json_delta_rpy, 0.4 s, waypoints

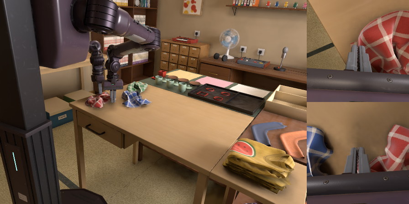R 440 -31 813, 0 0 -100, -64 76 0, 3. L 520 114 811, 5 -5 -100, -68 -73 0, 2. Base. Camera -593 -692 1332, 86 34 -39, 39 -92 6

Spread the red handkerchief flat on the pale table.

{"right": {"position": {"x": -3.1, "y": -4.2, "z": 32.2}, "rotation": {"roll": -0.3, "pitch": -0.3, "yaw": 12.3}, "grip": 0.05}, "left": {"position": {"x": -8.5, "y": -1.6, "z": 32.1}, "rotation": {"roll": 0.0, "pitch": 0.0, "yaw": -1.0}, "grip": 0.04}, "base": {"forward": 0.0, "left": 0.1, "turn_left": 0.0}}
